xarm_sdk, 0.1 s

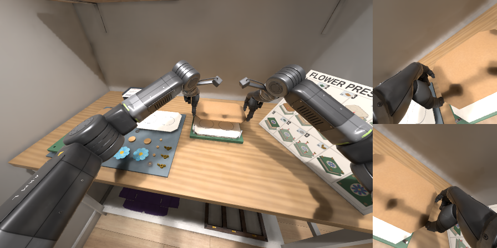R 641 -280 101, 2 6 -100, 99 -16 1, 40, tips 14 9 125, 14 84 126, 6 44 75, -10 40 66, -22 39 59. L 679 -48 102, 0 -6 -100, -99 16 -1, 39, tips 15 -10 124, 15 -85 126, 6 -44 74, -10 -40 66, -22 -39 60. Base. Head 0 30. Camera 178 -8 434, 76 1 -65, 0 -100 -1
right.set_servo_cartesian([641.2, -279.5, 101.5, 179.3, -3.9, 80.7])
right.set_gripper_position(351)
right.move_thumb(14.5, 9.3, 124.6)
right.move_index(14.4, 84.2, 125.6)
right.move_middle(6.2, 43.6, 74.8)
right.move_ring(-9.8, 40.1, 65.7)
right.move_little(-21.6, 39.0, 59.4)
left.set_servo_cartesian([678.9, -47.5, 102.3, -179.2, -3.2, -99.2])
left.set_gripper_position(348)
left.move_thumb(14.9, -9.8, 124.2)
left.move_index(15.0, -84.7, 125.7)
left.move_middle(6.2, -43.6, 74.4)
left.move_ring(-9.7, -40.0, 66.4)
left.move_little(-21.6, -39.2, 59.9)
base.move(0.0, 0.0, 0.0)
head.move(0.0, 29.6)

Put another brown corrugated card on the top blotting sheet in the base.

right.set_servo_cartesian([644.3, -270.0, 101.2, 179.4, -3.8, 80.7])
right.set_gripper_position(329)
right.move_thumb(22.5, 12.3, 123.6)
right.move_index(16.0, 83.5, 125.3)
right.move_middle(6.2, 43.6, 74.9)
right.move_ring(-9.8, 40.2, 65.8)
right.move_little(-21.4, 39.1, 59.4)
left.set_servo_cartesian([680.3, -48.1, 100.7, -179.4, -4.0, -99.3])
left.set_gripper_position(327)
left.move_thumb(22.9, -11.5, 123.8)
left.move_index(16.1, -83.1, 125.9)
left.move_middle(6.2, -43.5, 74.7)
left.move_ring(-9.7, -40.0, 66.6)
left.move_little(-21.4, -39.2, 60.1)
base.move(0.5, 0.9, 0.1)
